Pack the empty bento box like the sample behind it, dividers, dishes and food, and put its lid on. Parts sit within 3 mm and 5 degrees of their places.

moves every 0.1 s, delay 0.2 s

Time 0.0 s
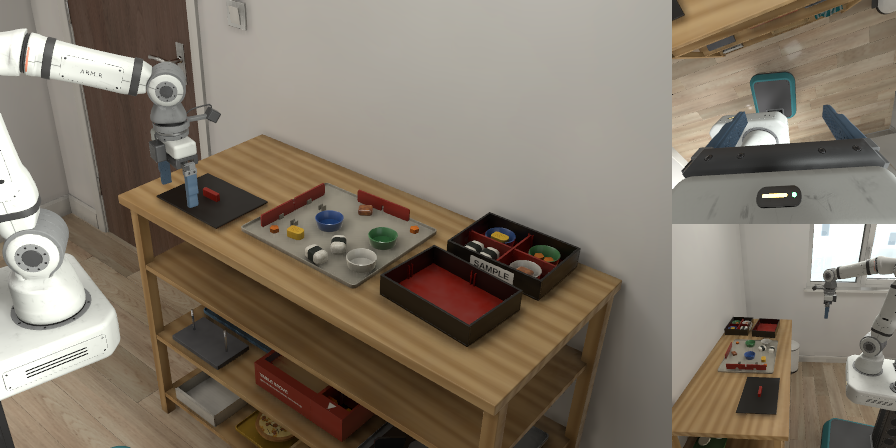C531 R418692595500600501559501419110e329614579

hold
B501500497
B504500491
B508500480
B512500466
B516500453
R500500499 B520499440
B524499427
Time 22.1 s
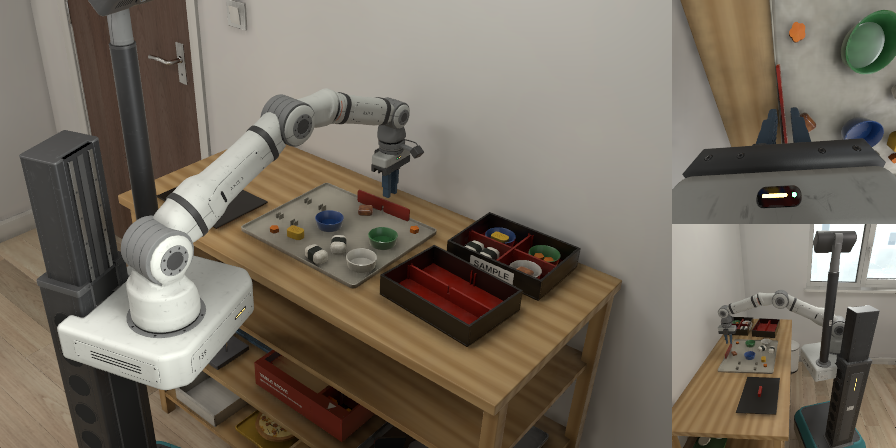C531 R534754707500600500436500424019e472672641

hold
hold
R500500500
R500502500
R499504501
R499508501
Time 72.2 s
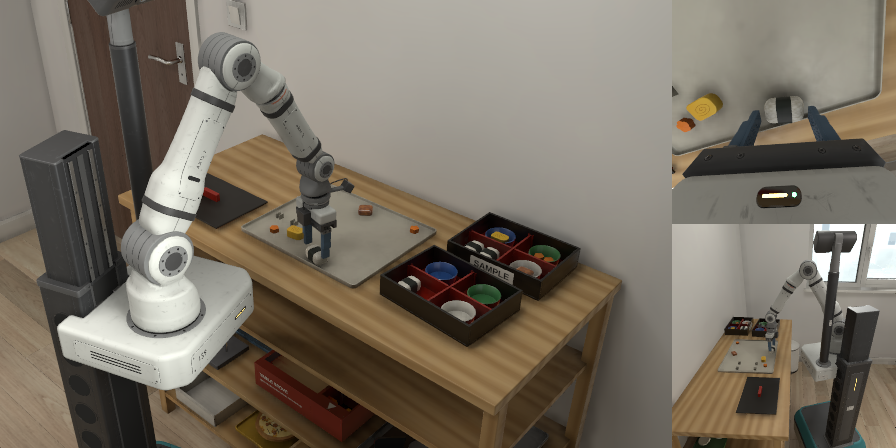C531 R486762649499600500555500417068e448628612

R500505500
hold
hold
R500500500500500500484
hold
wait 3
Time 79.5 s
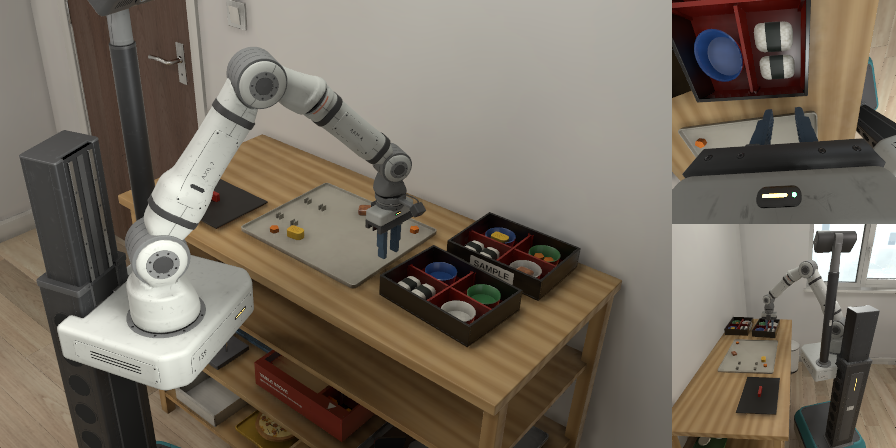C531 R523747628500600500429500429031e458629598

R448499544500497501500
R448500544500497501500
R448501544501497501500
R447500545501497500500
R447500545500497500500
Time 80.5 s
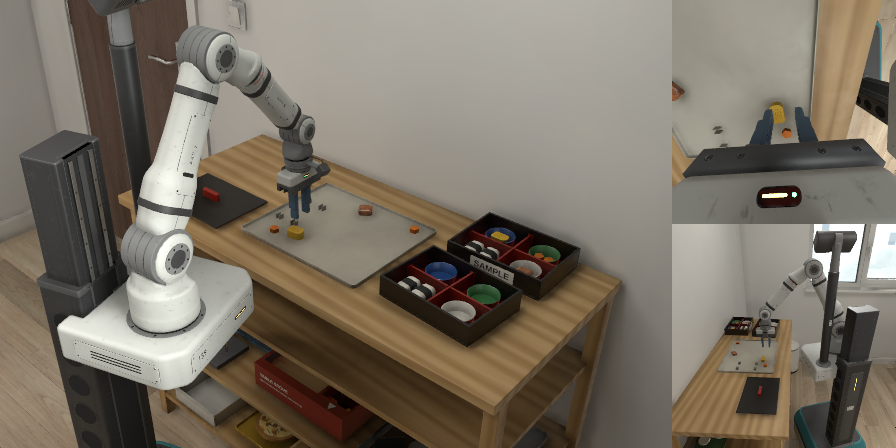C531 R470747672500600500437500422031e435625615

R473521523
R485522513
R494516506501499501500
R499508501
hold
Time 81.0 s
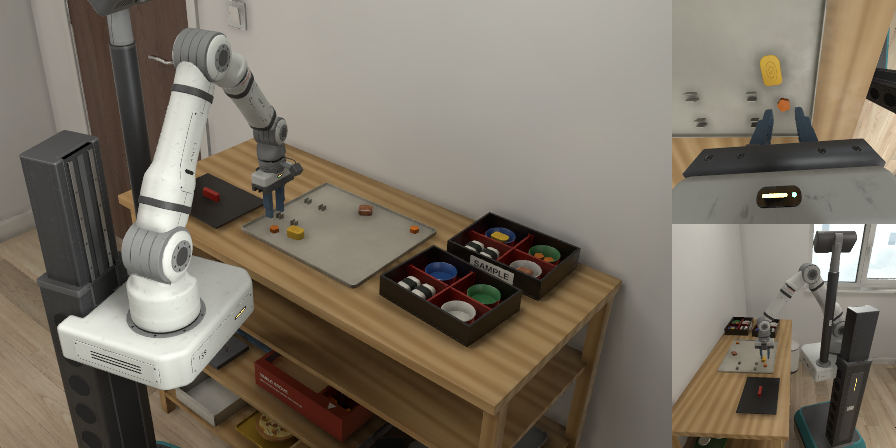C531 R458756683500600499439500420031e432629626

hold
hold
R501504500
R501509500
R500516500
R500520500
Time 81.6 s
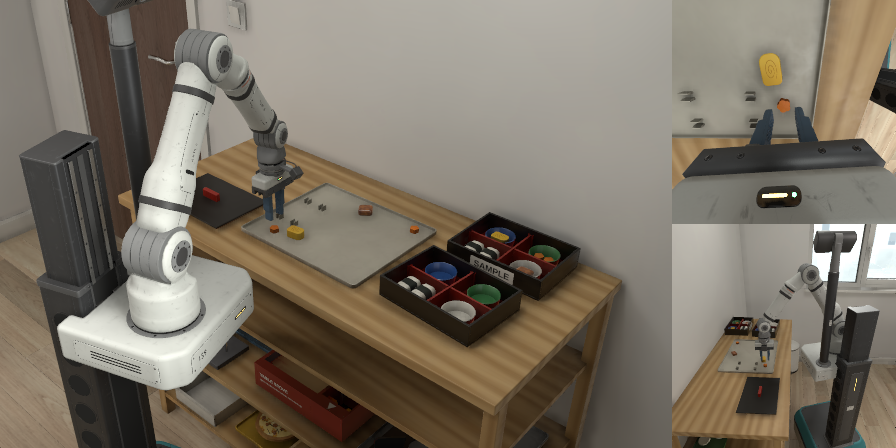C531 R458757682500600500440500420031e433630627

R500520500
R500517500
R500511500
R500506500
R500503500
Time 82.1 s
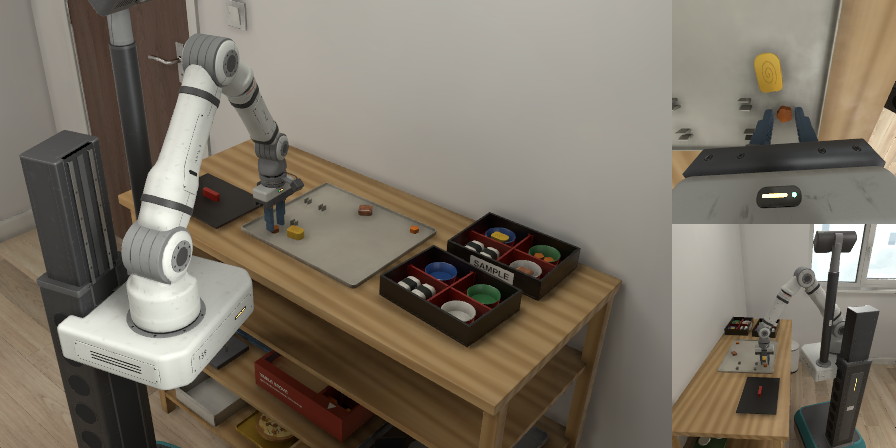C531 R458766682500600500440500420031e435634632

hold
hold
R500499500500499500489
hold
hold
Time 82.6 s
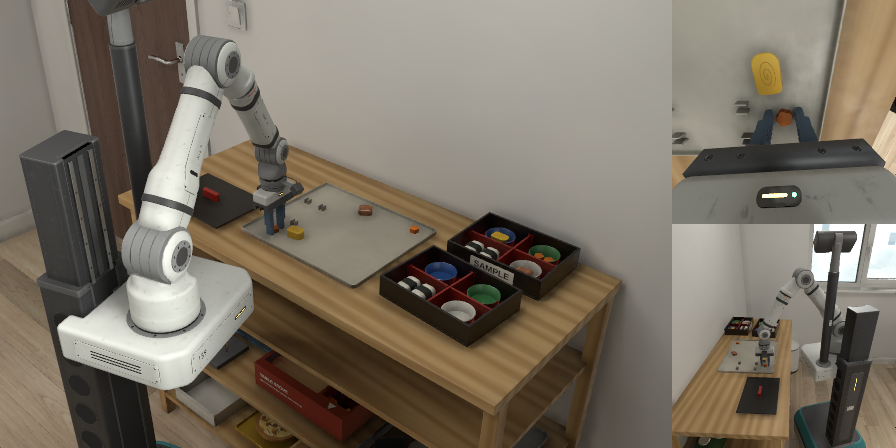C531 R458767682500600500440500420031e435635632

hold
hold
hold
R500495500
R500488500
R500475500
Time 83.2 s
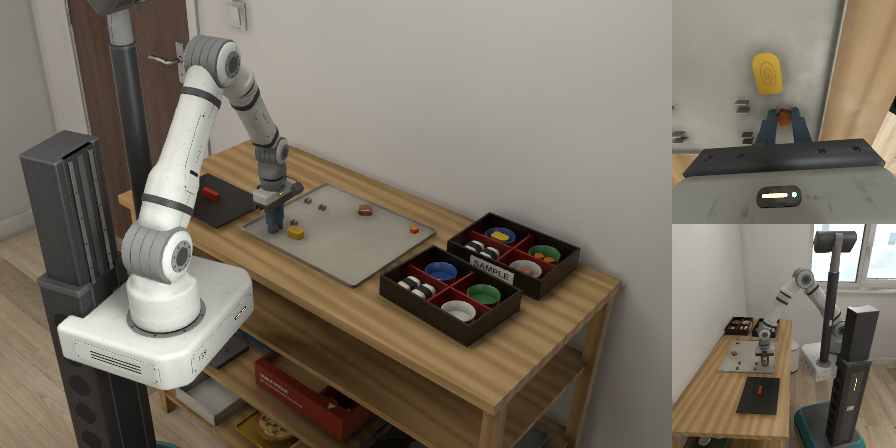C531 R458767682500600500441500420020e435635632

R501465499
R503461498
R507464495500501500500
R520472488
R534479479
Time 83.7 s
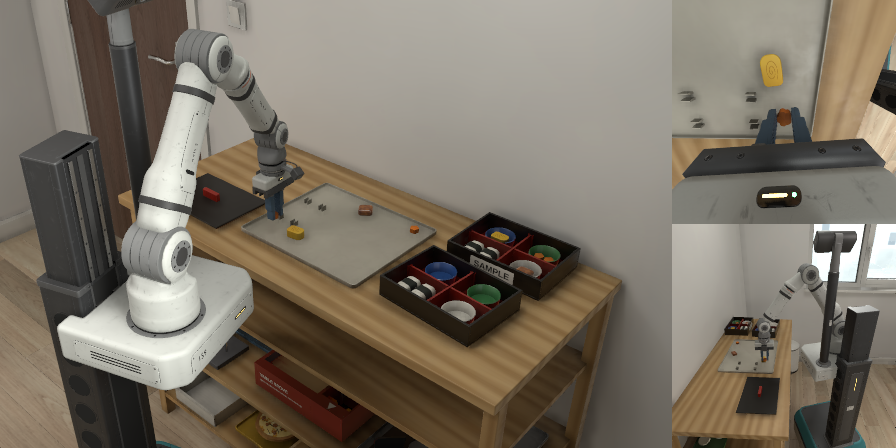C531 R459753682500600500440500420020e431627622

R548488471500501501500
R555494466500502500500
R558498464500503500500
R559499463
R559500462499503500500
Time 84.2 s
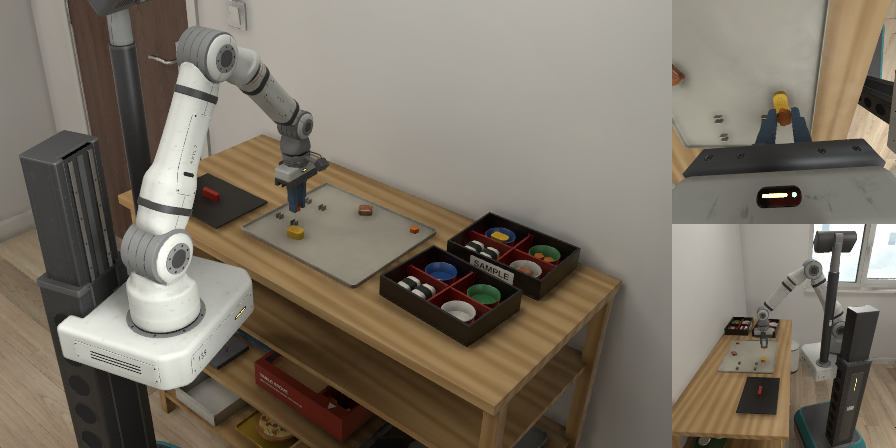C531 R479745669500600501439500421020e439625613

R559501462499503499500
R559501463499503499500
R559500463500503499500
R559501463500503500500
R559501463500503500500
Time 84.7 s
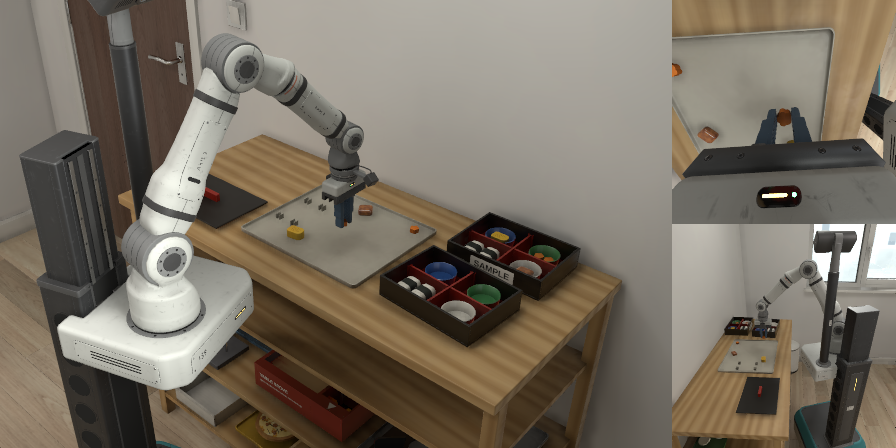C531 R508745651499600500435500424020e453629607

R558501463499502499500
R558500463499503499500
R558500463
R559500463500503500500
R559501463500503499500
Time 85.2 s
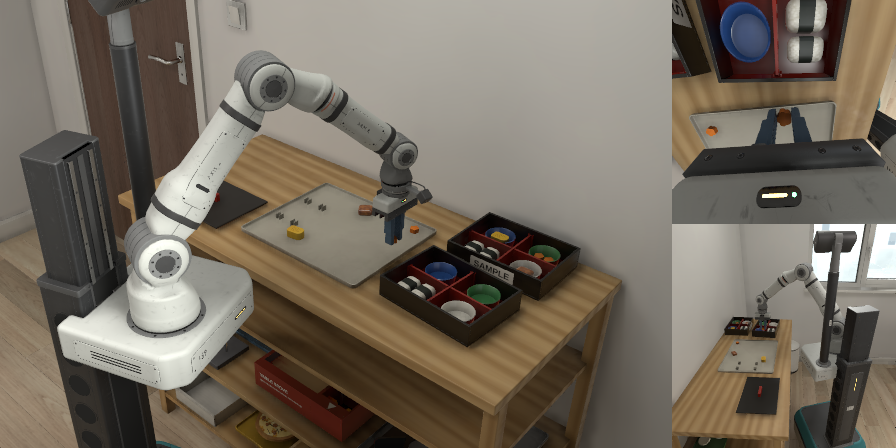C531 R538745632499600500431500428020e469637600

R558500464499503499500
R556501464499503499500
R554503466
R546508470500502500500
R536511477
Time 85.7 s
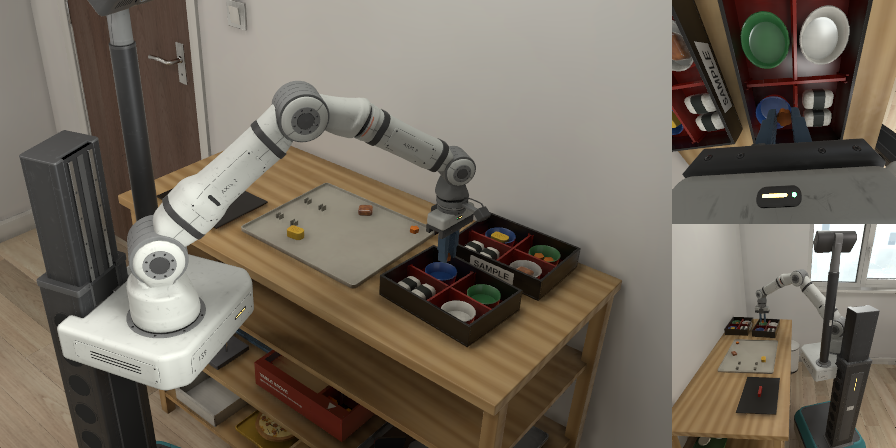C531 R567745614500600500428500431020e487652593

R522512487500501499500
R511511494
R503507498
hold
hold
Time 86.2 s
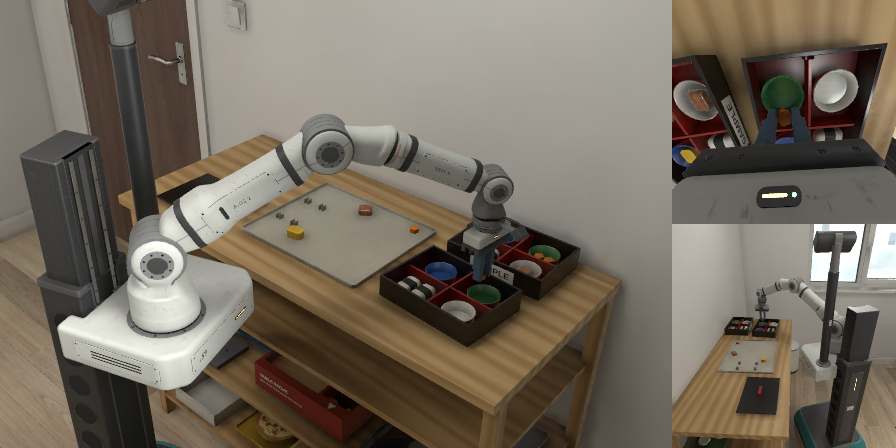C531 R580751605500600500427500432020e494662590

hold
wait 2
R500503501
R500508501
R500515501
R500520500500499501500
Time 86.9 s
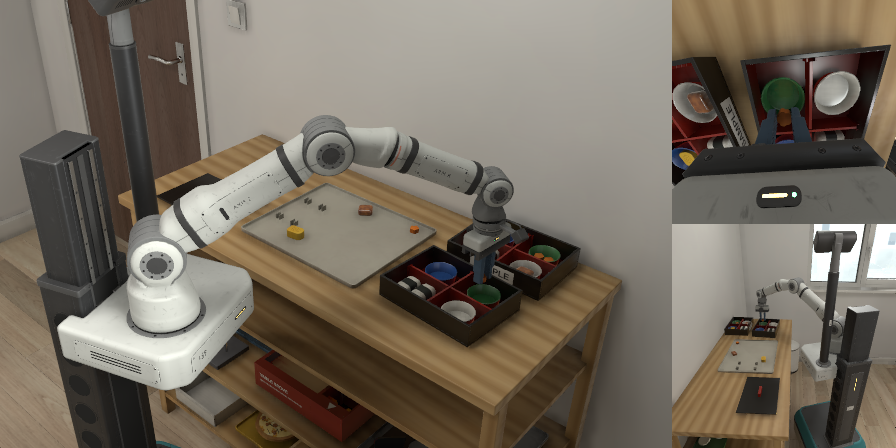C531 R580752605500600500427500432020e495663590

R500522500
R500521500
R499518500
R499514500
R500509500
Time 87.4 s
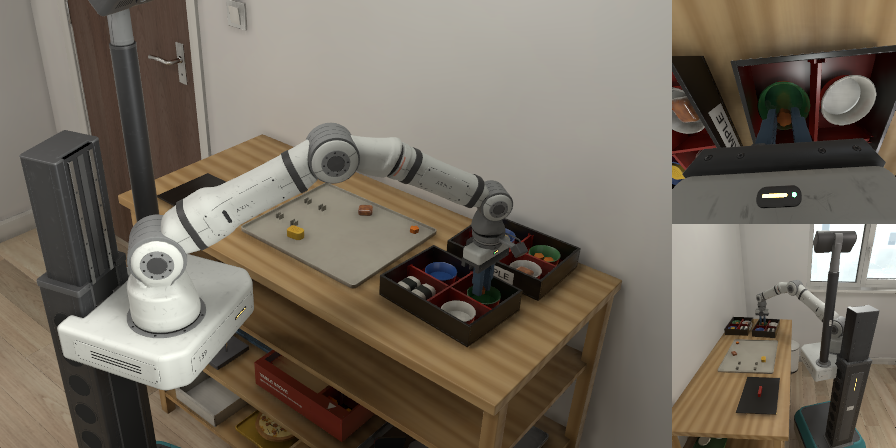C531 R580761606499600500427499431020e497668590

R500505500
hold
hold
hold
R500500500500500500506
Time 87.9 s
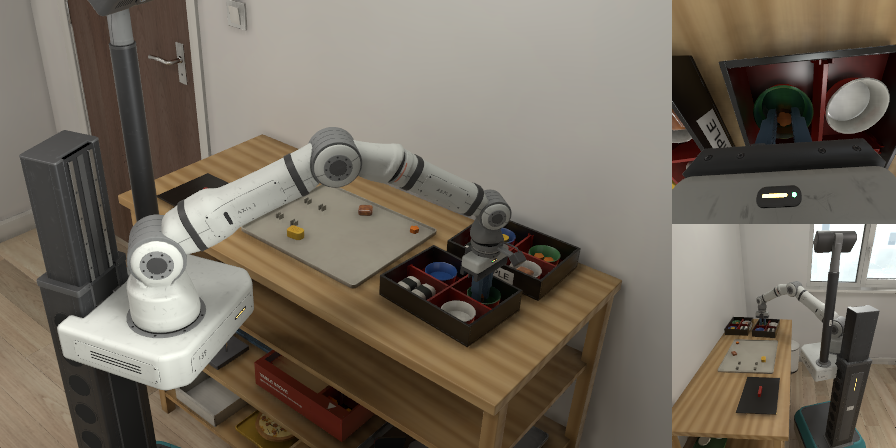C531 R580765606499600500427500431020e498669591

hold
hold
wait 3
R499495500
R499488500
R500476500
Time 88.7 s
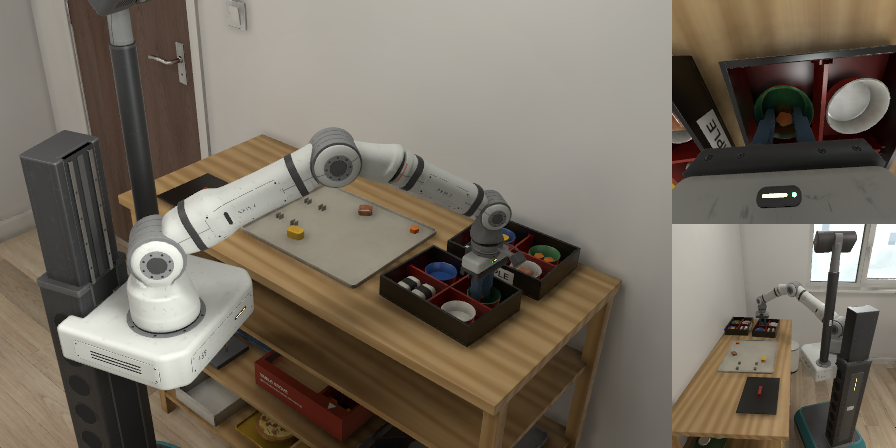C531 R580765606499600500427500431026e498669590

R500468501
R499466504
R495470511500500500505
R490477526
R484484541500499500500
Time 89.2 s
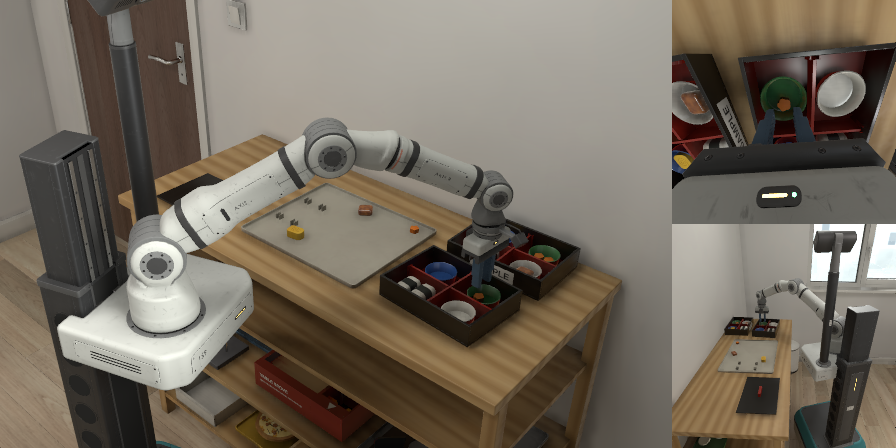C531 R580751607500600500427500431026e494662591

R478491553500497500500
R476496559500497500500
R475498562500497500500
R475500562500497500500
R475500562500497500500
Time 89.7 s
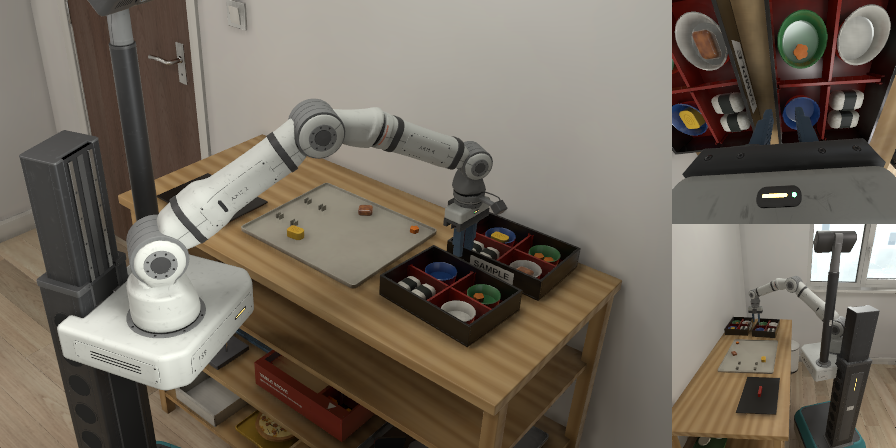C531 R570746633500600500430500429031e488658603

R474500562500497500500
R474500562501497500500
R475501562501497500500
R476504560500497500500
R477508556500497500500
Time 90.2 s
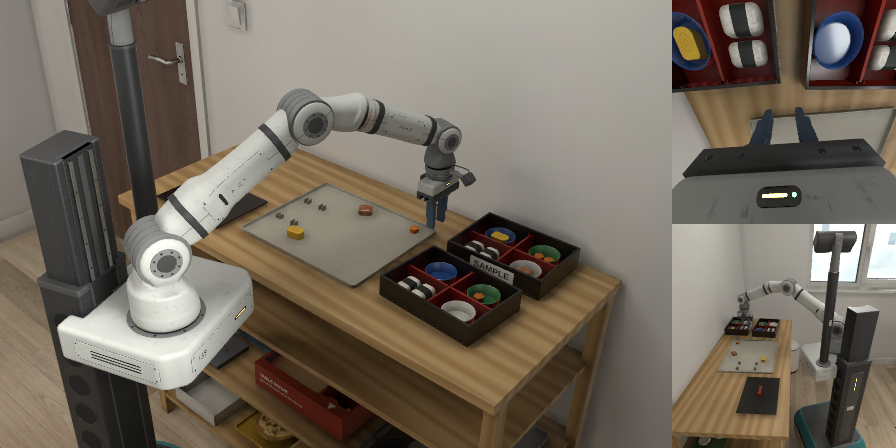C531 R557746664500600500434500425031e482659618

R481515545
R487520531501498500500
R493520517
R498515507
R499507501500499500500
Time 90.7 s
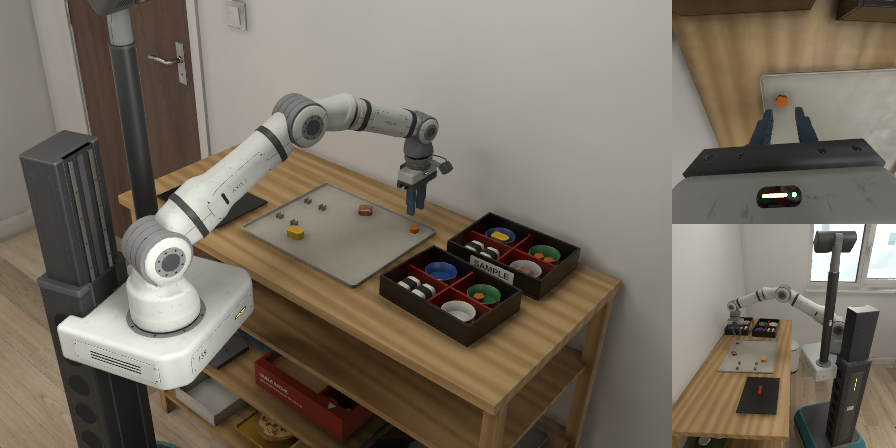C531 R549754684500600500437500423031e480667630

hold
R500500500
hold
hold
hold
R500504500500501500500
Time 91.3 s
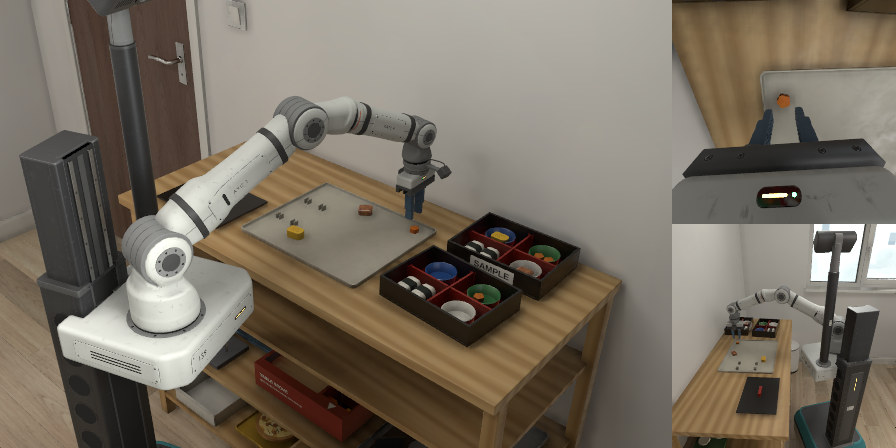C531 R549756684500600500437500422031e480668630

R500509500
R500516500
R500520500500500499500
R499520500
R500516500
R500511500
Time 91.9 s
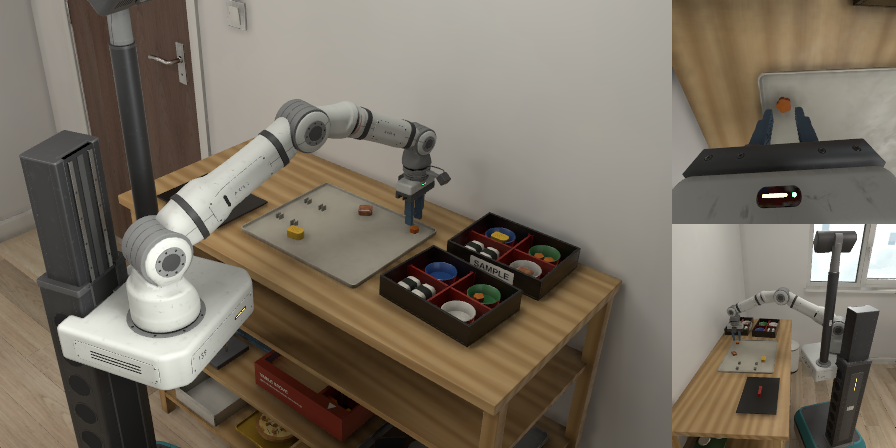C531 R549763684500600500437500423031e481671631

R500507499
R500503500
hold
R500500500500500500489
hold
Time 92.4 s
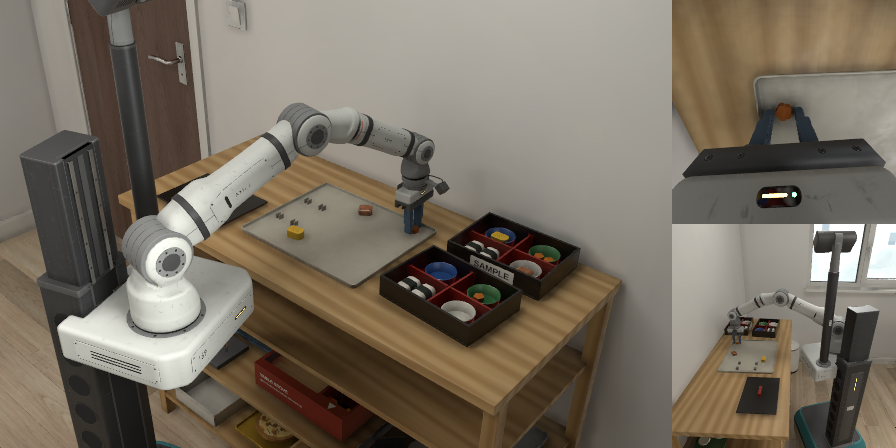C531 R549767684501600500437500423031e481673632

hold
hold
hold
hold
R500494500500500500497
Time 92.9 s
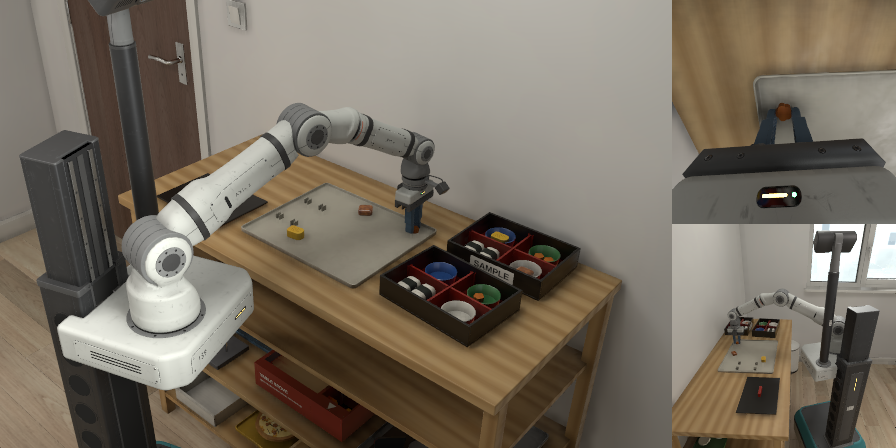C531 R549767684501600500437500423021e481673632

R500487500500500500496
R500475500
R500470500
R500479500500500500503
hold
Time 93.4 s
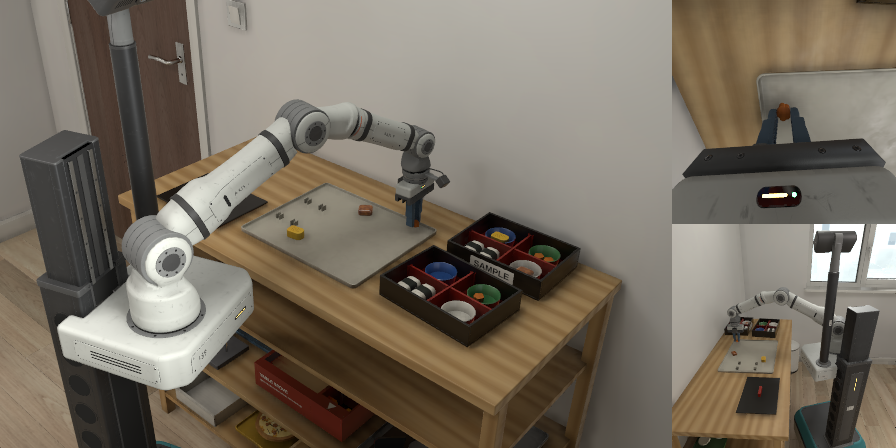C531 R549759684501600500437500423018e480669631

R500501500
hold
hold
R500497500500502500500
R500495501500505500506
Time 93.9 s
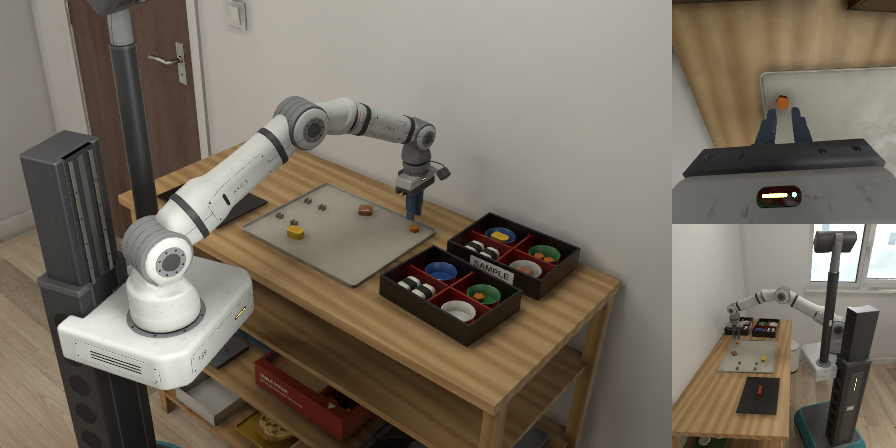C531 R549757684501600500437500423021e480668630

R500495501500506500500
R501499502500505500500
R501501502500503500500
hold
hold
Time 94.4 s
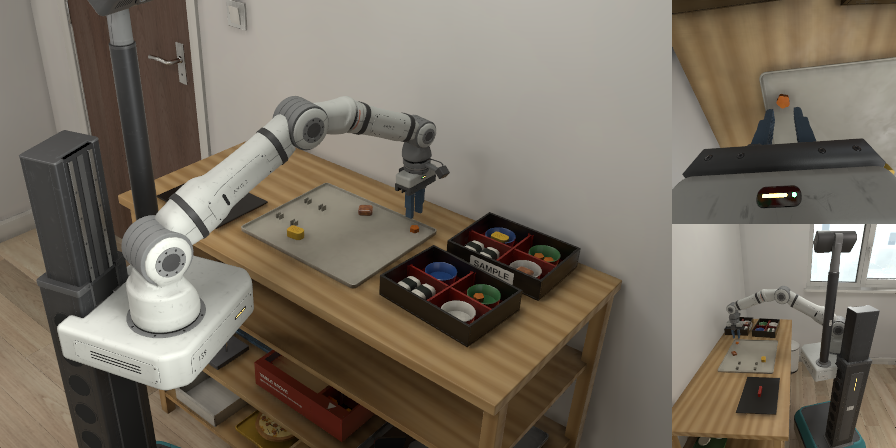C531 R549756685500600500431500428027e480669631

hold
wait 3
R500504500500497501500
R499509499501494501500
R499516499501494500500
R499519500500495500500
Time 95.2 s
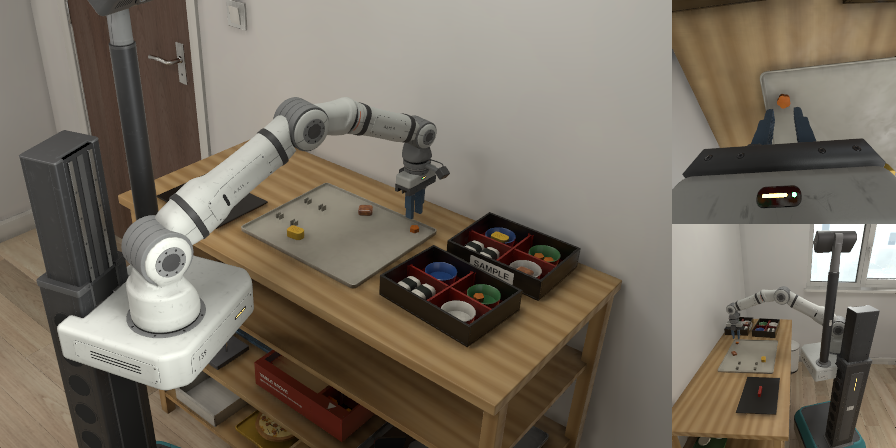C531 R549758685500600500434500425027e480670631

R499520500
R500518501500499500500
R500512500
R500506500
R500502500
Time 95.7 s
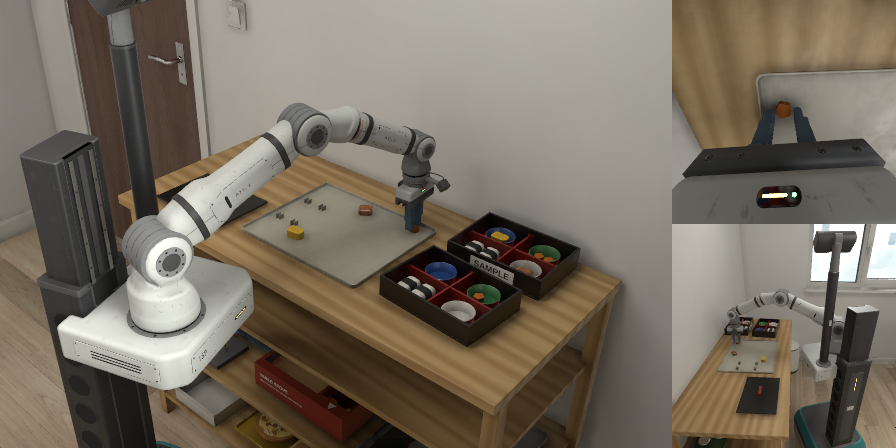C531 R549766685500600500437500422027e482673632

hold
hold
R500500500500500500497
R500500500500500500496
hold
R500499500500500500497
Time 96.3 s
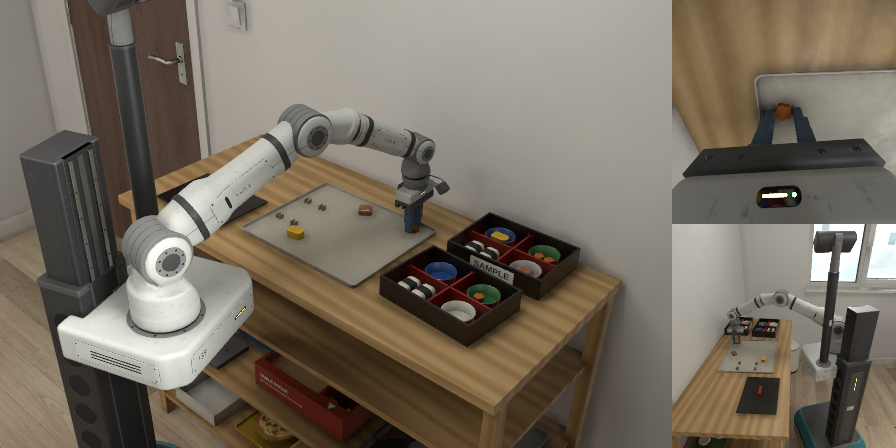C531 R549767685500600500437500422027e482673632

hold
hold
hold
R500500500500500500497
R500500500500500500496
hold
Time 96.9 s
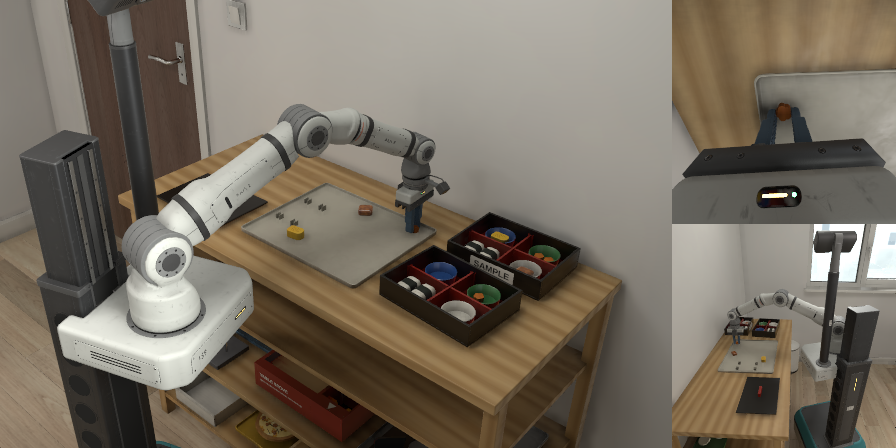C531 R549767685500600500437500422020e482673632

hold
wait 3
R500494500
R500487500
R500475500
R500466499
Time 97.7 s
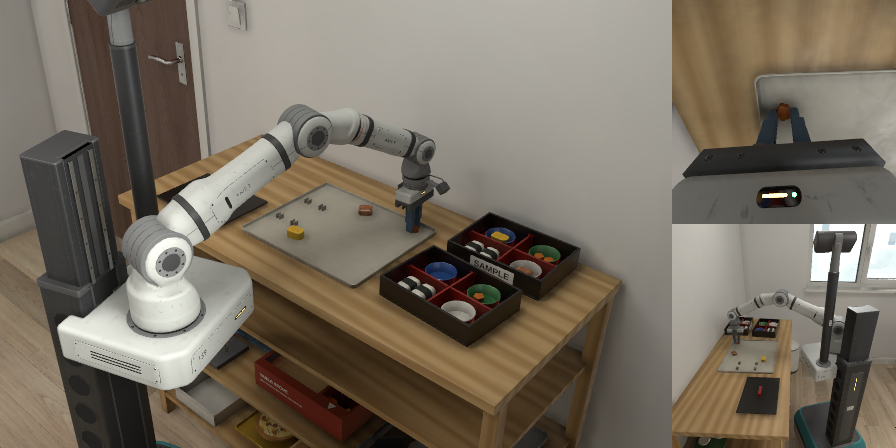C531 R549766685500600500437500422018e481672632

R501462497
R504464491
R510472477500501500500
R516480462500502500500
R522489447500502500500
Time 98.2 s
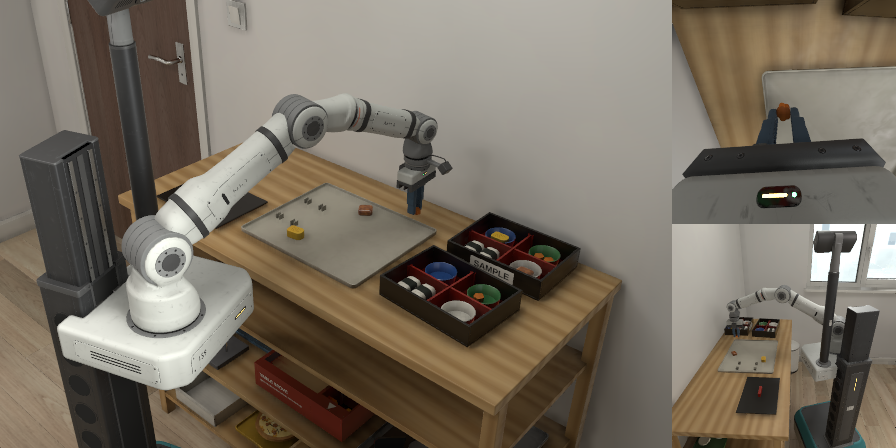C531 R550749683500600500437500422018e479664627

R525495440500503500500
R527498436500503500500
R527499436499503500500
R527500436499503500500
R526501436499503500500
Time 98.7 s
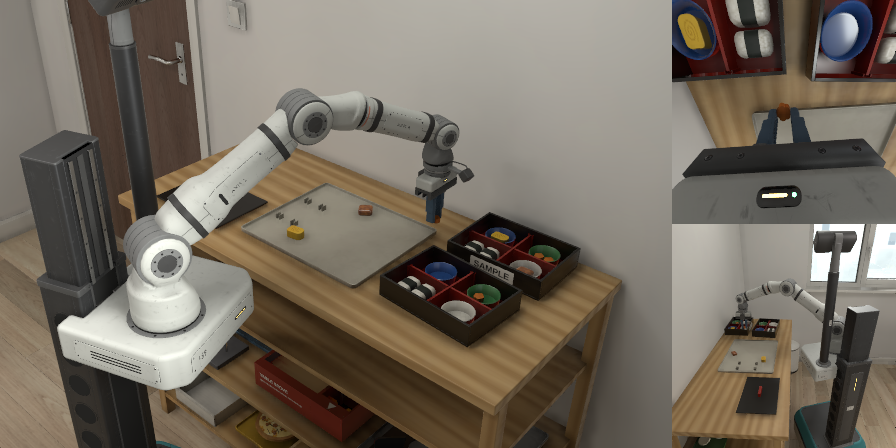C531 R561745655500600501434501425018e484658612

R526500435500503500500
R527499436500503500500
R527501437500503500500
R525503441499503500500
R520507449499503500500
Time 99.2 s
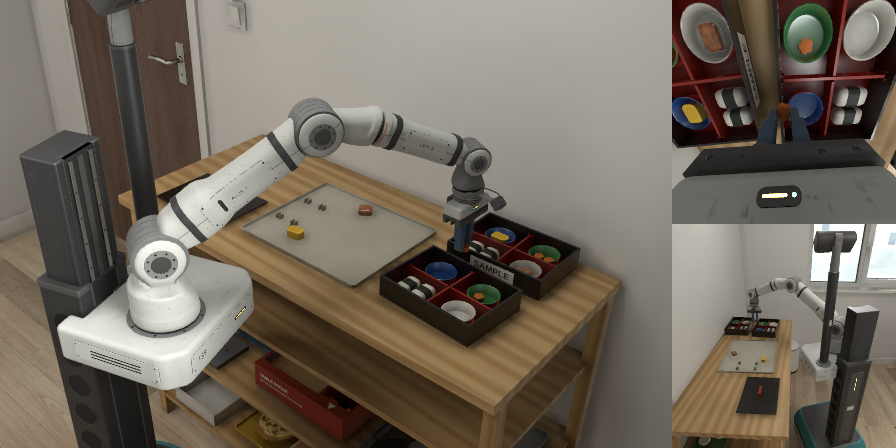C531 R575745623500600501430500429018e491659597

R516510460
R510512475500502500500
R506511488
hold
R500502500
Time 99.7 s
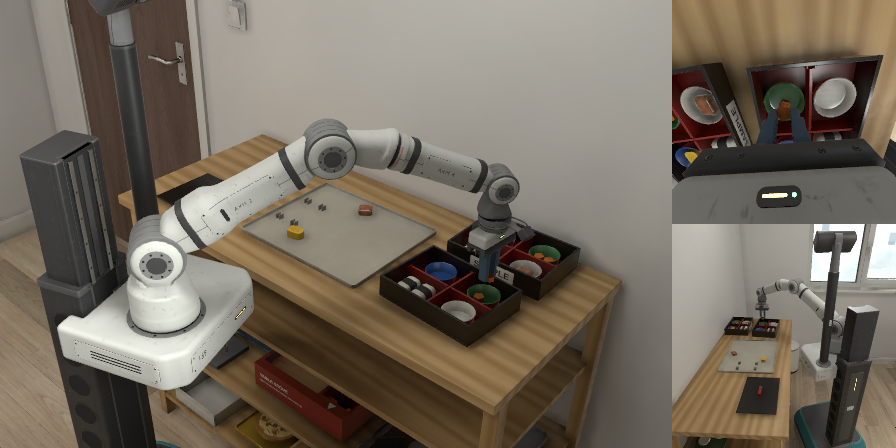C531 R583750602499600500427500432018e496665588

hold
hold
hold
R500504501
R500508501500499500500
R500515502
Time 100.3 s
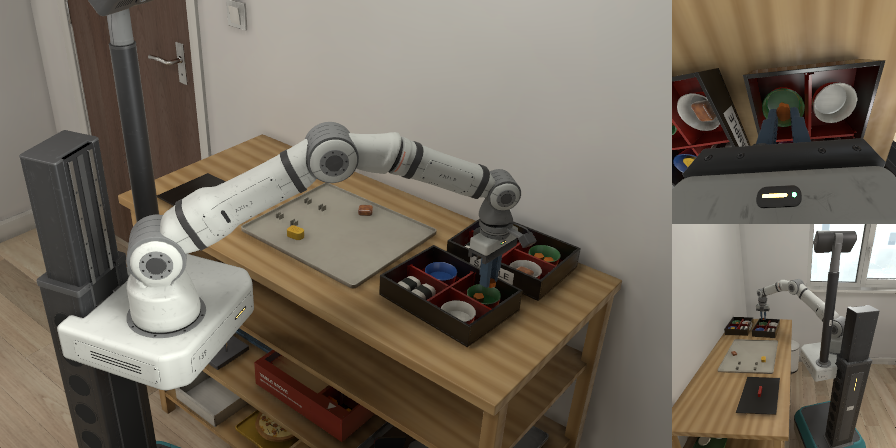C531 R583751602500600500427500432018e496665588

R500519501
R500522501
R500521500
R500518500
R500514500
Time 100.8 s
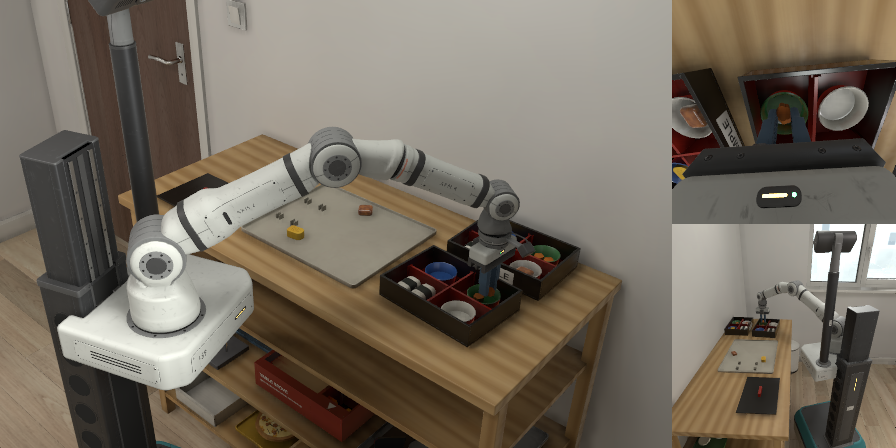C531 R584759602500600500427500431018e498669589

R500509500
R499505500
hold
R500501500
hold
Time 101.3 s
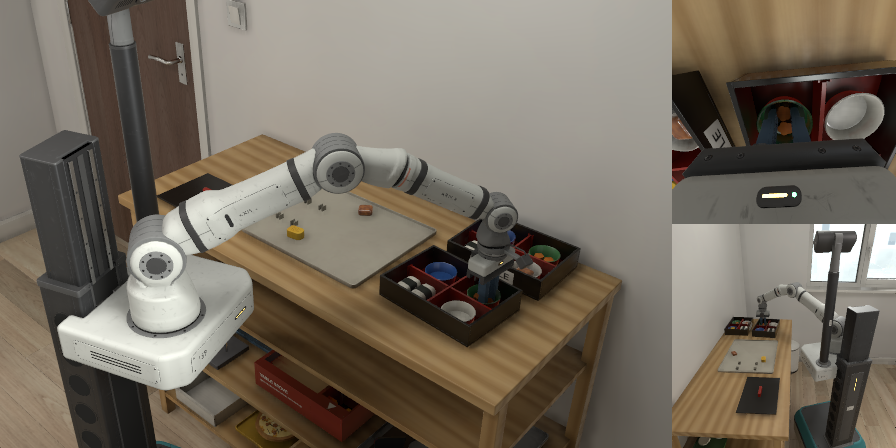C531 R583765602500600500427500432018e499671589

hold
hold
R500499500500500500508
hold
hold
hold
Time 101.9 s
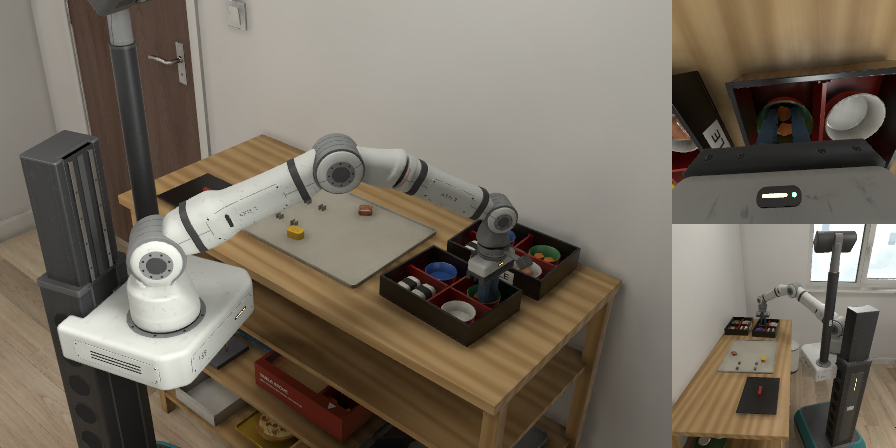C531 R584765602500600500427500432025e499671589

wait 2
R499494500
R499487500
R500475500
R499467501
R494465504
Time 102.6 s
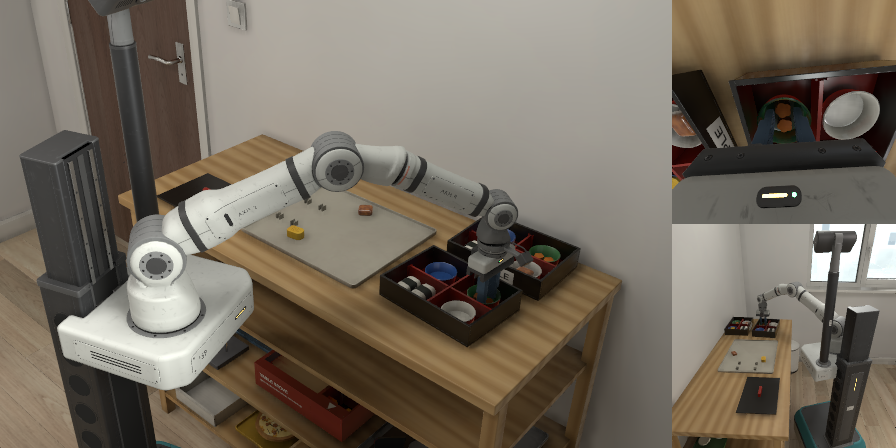C531 R583760602500600500427500432026e498669589

R486470509500500500512
R472478519500499500500
R459485527500498500500
R448492534500498500500
R444496537500498500500
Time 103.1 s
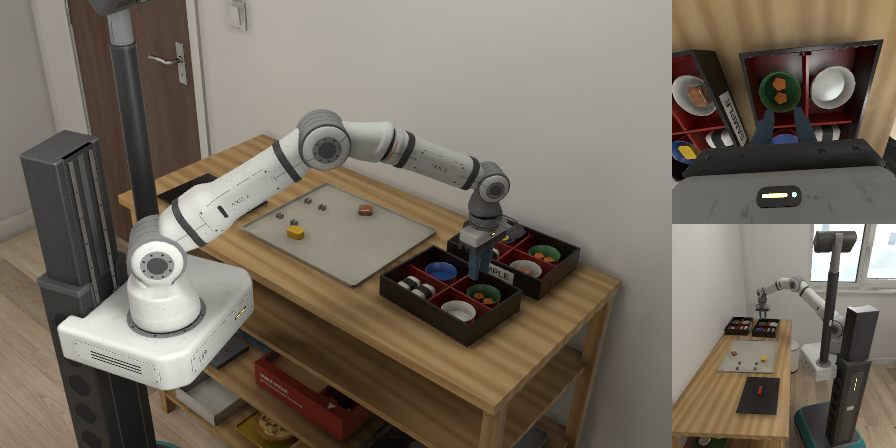C531 R573747609500600500428500431038e489655591

R442499539500497500500
R441499539500497501500
R441499539500497501500
R442500539500497501500
R442500539500496500500
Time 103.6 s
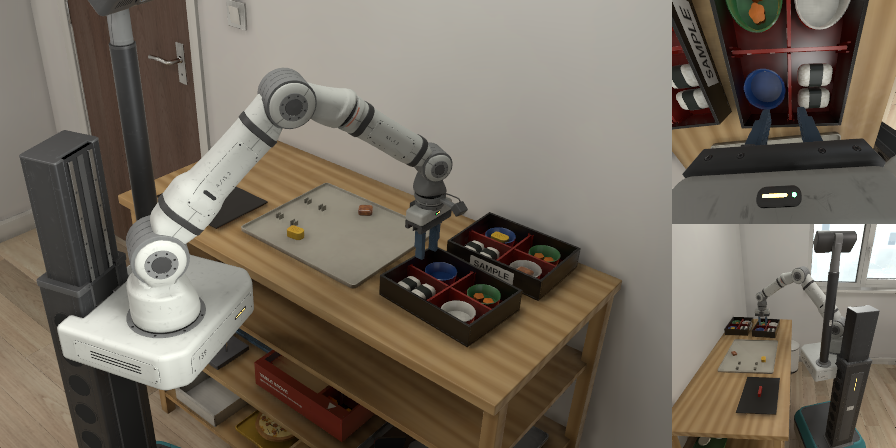C531 R544746628500600500431500428038e472639600

R441500539501496500500
R441499539501497500500
R441499539500497501500
R442500539500497501500
R442500539500497501500
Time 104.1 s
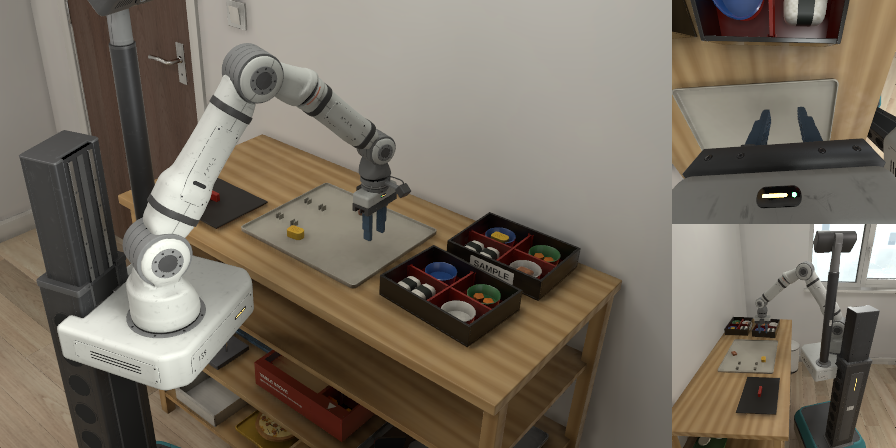C531 R515746648501600500435500424038e455630607

R442500539500497500500
R442500539500497500500
R442503538501497500500
R446507536501497501500
R456515529500497501500
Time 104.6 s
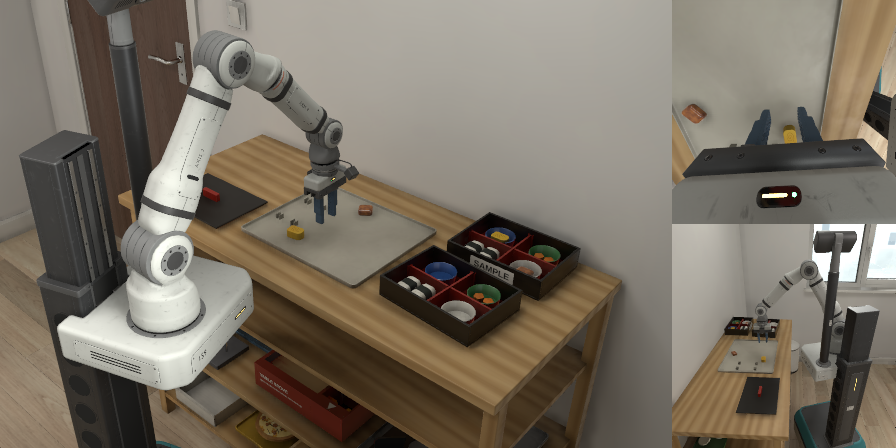C531 R486747667501600500440500420038e442627614

R469522521500498501500
R483522512
R493516505
R498508501
R500503500
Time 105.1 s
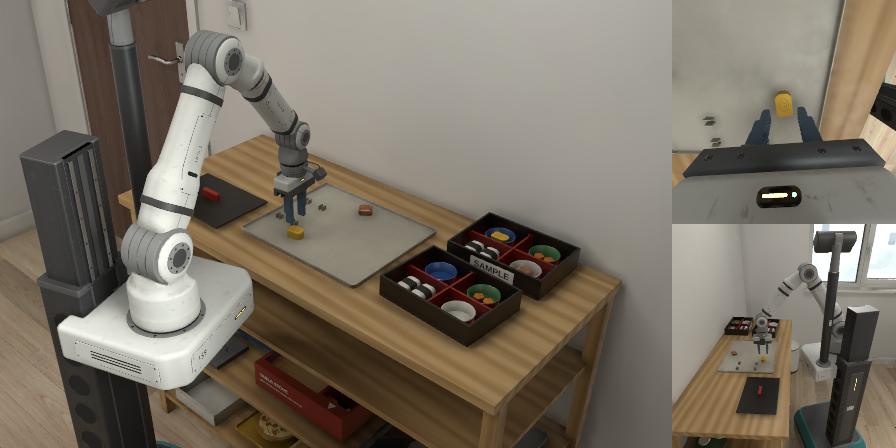C531 R472756676500600500442500419038e438630623

hold
hold
R501504500500499500500
R501508500
R500514500501499500500
R500517500
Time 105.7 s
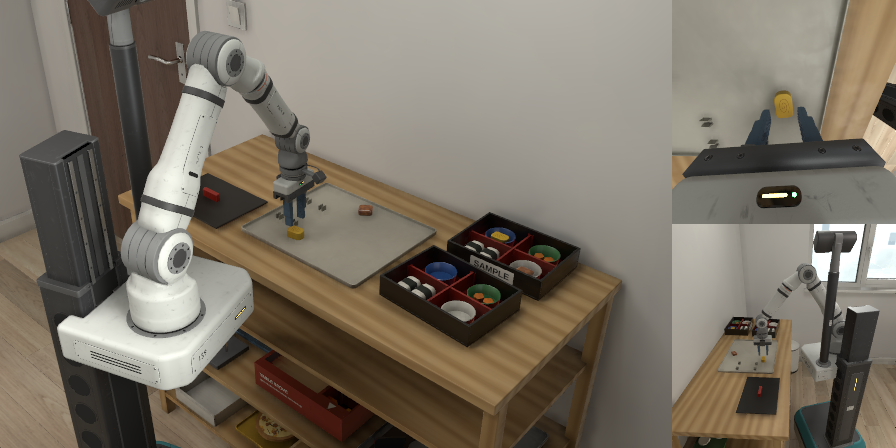C531 R472757676500600500443500418038e439631624

R500518499
R500516500
R500511500
R500506500
hold
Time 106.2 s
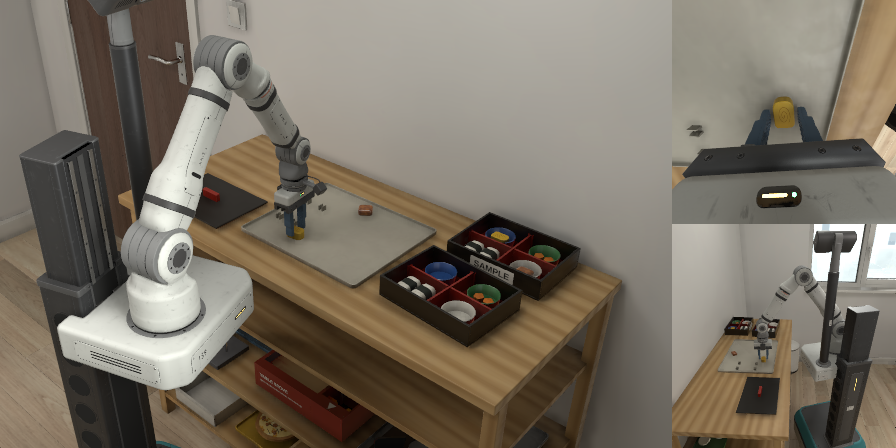C531 R472765676500600501443501418038e442634628

hold
R500500500500500500488
hold
hold
hold
